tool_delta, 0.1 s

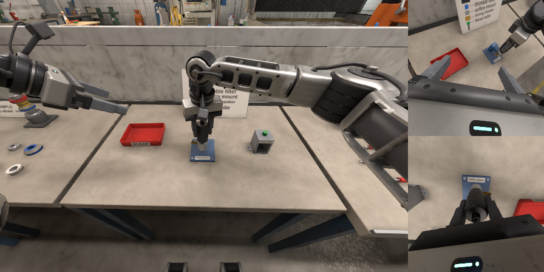R -5 321 343, 0 100 0, -96 0 -26, 41. L -242 186 317, 51 67 53, 72 0 -69, 110. Base. Head 0 45. Camera 454, 0 71 71, 100 0 0

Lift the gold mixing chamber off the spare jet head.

R501500497500500441490 L500500499 B500500500
